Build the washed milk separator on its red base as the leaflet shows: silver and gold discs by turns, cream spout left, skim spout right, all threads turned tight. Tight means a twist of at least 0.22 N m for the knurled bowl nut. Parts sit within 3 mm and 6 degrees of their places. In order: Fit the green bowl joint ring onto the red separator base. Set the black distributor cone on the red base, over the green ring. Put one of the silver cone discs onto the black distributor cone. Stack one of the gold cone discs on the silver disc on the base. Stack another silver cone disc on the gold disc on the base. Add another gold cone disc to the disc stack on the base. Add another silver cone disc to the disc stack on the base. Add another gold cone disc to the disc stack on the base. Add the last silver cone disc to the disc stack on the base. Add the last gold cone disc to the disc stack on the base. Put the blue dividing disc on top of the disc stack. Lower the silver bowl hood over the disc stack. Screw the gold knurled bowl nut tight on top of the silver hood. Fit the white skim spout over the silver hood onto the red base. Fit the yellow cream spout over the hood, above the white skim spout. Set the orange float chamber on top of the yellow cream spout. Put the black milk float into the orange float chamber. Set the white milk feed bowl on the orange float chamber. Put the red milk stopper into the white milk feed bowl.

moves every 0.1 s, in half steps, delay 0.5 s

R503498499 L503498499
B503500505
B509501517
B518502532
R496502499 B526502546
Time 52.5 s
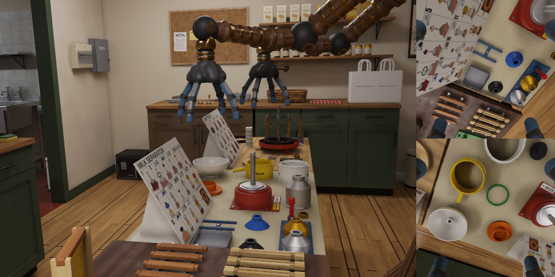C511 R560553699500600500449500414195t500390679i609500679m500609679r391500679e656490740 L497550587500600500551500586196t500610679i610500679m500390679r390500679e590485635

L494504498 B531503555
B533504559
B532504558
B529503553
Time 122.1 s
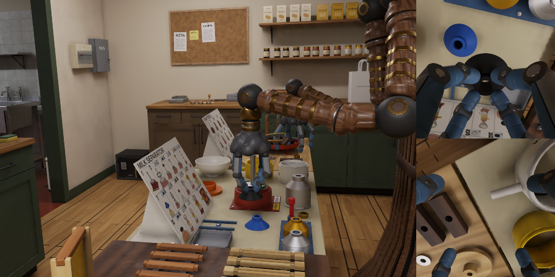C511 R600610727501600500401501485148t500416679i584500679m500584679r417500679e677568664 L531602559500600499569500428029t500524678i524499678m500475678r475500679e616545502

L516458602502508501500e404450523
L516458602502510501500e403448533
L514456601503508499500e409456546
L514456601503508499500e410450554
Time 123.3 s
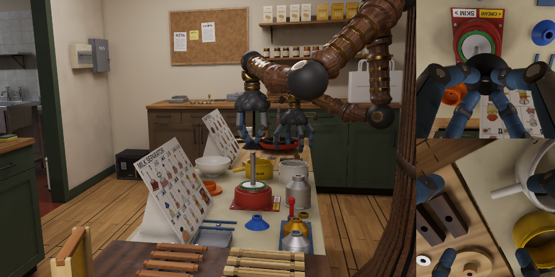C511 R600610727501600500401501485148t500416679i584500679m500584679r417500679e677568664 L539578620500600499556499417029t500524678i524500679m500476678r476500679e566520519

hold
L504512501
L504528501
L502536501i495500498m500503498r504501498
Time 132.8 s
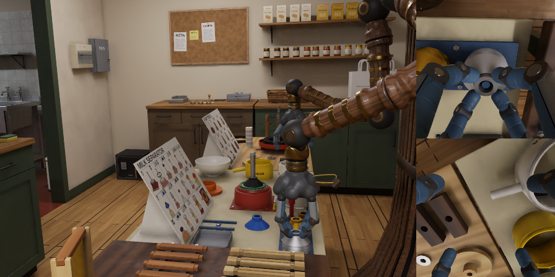C511 R600610727501600500401501485148t500416679i584500679m500584679r417500679e677568664 L559627520500600500556499417031t500525678i525500678m500475678r475501679e630505465

Lt500496498i495501498r506499497
hold
L501494503
L501474503
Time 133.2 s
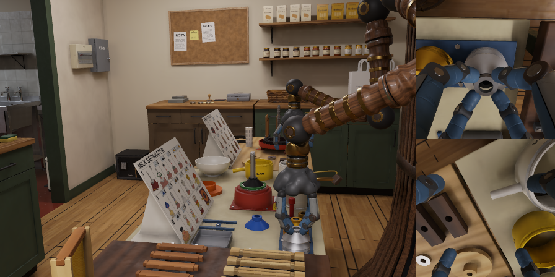C511 R600610727501600500401501485148t500416679i584500679m500584679r417500679e677568664 L559625520500600500556499417031t500525678i525500678m500475678r475501679e631504465

L501450503
L501426515
L497414537
L489426564
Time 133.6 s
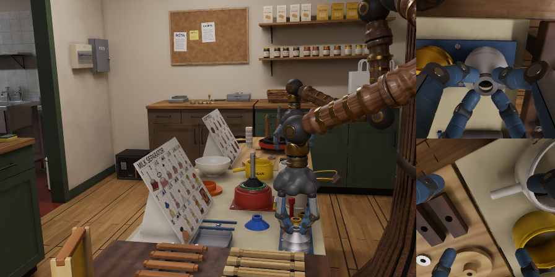C511 R600610727501600500401501485148t500416679i584500679m500584679r417500679e677568664 L559624521501600500556499417031t500525678i525500679m500475678r475500678e631504465

L485446588
L484460603
L483464606
L483466605
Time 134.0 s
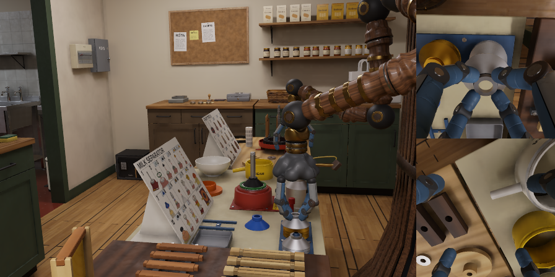C511 R600610727501600500401501485148t500416679i584500679m500584679r417500679e677568664 L558610524500600500556500417031t500525678i525500679m500475678r475500678e630497462

L485466605502502501500
L483466605
L483466605
L483466606
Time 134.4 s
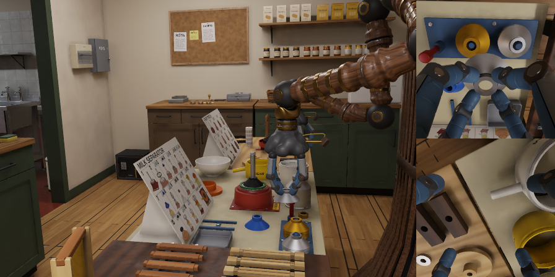C511 R600610727501600500401501485148t500416679i584500679m500584679r417500679e677568664 L554600545500600499556499417031t500525678i525500679m500475678r475500678e616501467

L483466605e415518565
L483466605
L483466605
L483468605
